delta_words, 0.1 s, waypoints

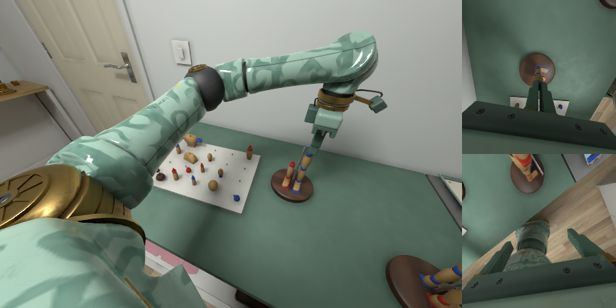R 285 178 -46, 0 100 0, 67 0 -74, 110. L 223 273 346, 0 100 -1, -45 -1 -89, 5. Base. Head 48 40. Camera 441, 0 64 76, 100 0 0

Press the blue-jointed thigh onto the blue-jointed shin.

R right 0 L up 2 tipaway 0 open 8 B500500500 E499500
